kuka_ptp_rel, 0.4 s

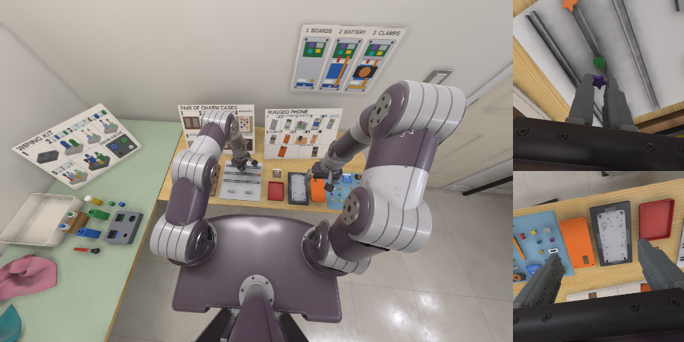R joints 11 10 34 118 0 18 -11, 336 -242 1050, 0 0 -100, 0 100 0, 94. L joints -10 65 17 77 1 20 60, 490 113 862, 1 -1 -100, -78 62 -1, 17. Torso joints 853. Base. Camera 9 3 1711, 48 3 -88, 6 -100 0

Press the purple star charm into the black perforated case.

L: PTP_REL {A1 11.46, A2 -6.22, A3 5.29, A4 9.08, A5 -0.04, A6 -7.86, A7 -10.98}
L: GRIP(0.2)
